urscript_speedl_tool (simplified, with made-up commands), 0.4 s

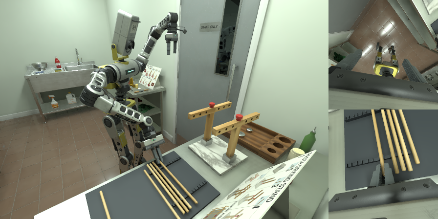R -24 571 581, 36 77 -53, -82 0 -57, 9. L 54 101 1134, 0 100 0, -40 0 -92, 110. Base. Camera 602, 0 44 90, 100 0 0

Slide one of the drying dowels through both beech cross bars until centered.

right: speedl(in_tool([0.053, -0.027, -0.101, 0.01, 0.00, 0.03]), a=5)
right: rq_move(255)
left: speedl(in_tool([0.000, 0.000, 0.000, 0.00, 0.00, 0.00]), a=5)
left: rq_move(0)
set_base([0.000, 0.000, 0.000])
